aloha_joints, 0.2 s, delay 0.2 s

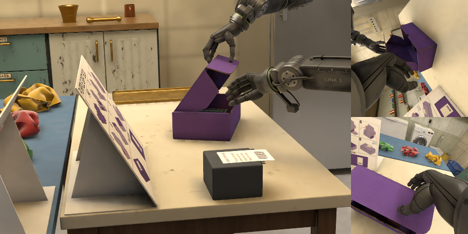R joints 60 40 -80 114 34 -61 87, 502 -34 206, -2 40 -92, 100 1 -1, 54, tips 13 6 105, 18 73 105, 4 73 105, -11 74 102, -23 75 92. L joints -25 41 -8 123 48 -19 -89, 426 221 138, 88 13 -47, -15 99 0, 16, tips 13 -25 104, 17 -53 105, 4 -53 105, -10 -54 102, -23 -56 92. Torso joints 766. Base. Camera 215 1699 497, 23 -94 -26, -97 -23 -3
[-0.443, 0.717, -0.135, 2.145, 0.835, -0.337, -1.560, 0.19, 0.013, -0.025, 0.104, 0.017, -0.053, 0.105, 0.004, -0.053, 0.105, -0.010, -0.054, 0.102, -0.023, -0.056, 0.092, 1.045, 0.705, -1.388, 1.998, 0.593, -1.060, 1.527, 0.67, 0.013, 0.006, 0.105, 0.018, 0.073, 0.105, 0.004, 0.073, 0.105, -0.011, 0.074, 0.102, -0.023, 0.075, 0.092, 0.766, 0.000, 0.000, 0.000]

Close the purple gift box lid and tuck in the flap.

[-0.443, 0.717, -0.134, 2.147, 0.834, -0.339, -1.559, 0.20, 0.013, -0.025, 0.104, 0.017, -0.053, 0.105, 0.004, -0.053, 0.105, -0.010, -0.054, 0.102, -0.023, -0.056, 0.092, 0.927, 0.725, -1.398, 2.054, 0.260, -1.014, 1.623, 0.66, 0.013, 0.007, 0.105, 0.018, 0.071, 0.106, 0.004, 0.071, 0.105, -0.011, 0.072, 0.102, -0.023, 0.073, 0.092, 0.766, 0.000, 0.000, 0.000]
